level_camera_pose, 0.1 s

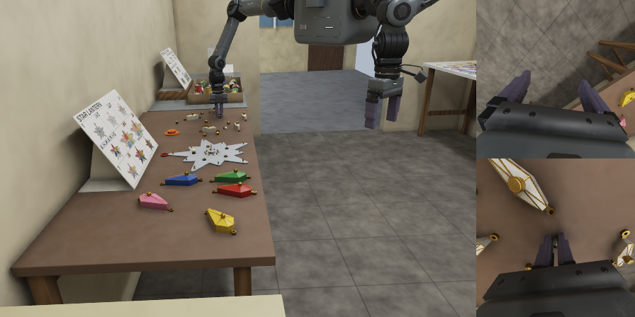R -123 531 1873, 2 99 -14, 99 0 16, 14. L 398 301 953, 0 100 0, -81 0 -59, 94. Base. Camera 545, -1 39 92, 100 4 0
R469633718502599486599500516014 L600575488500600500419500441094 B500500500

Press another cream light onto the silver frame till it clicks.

R469633718502599486599500516000
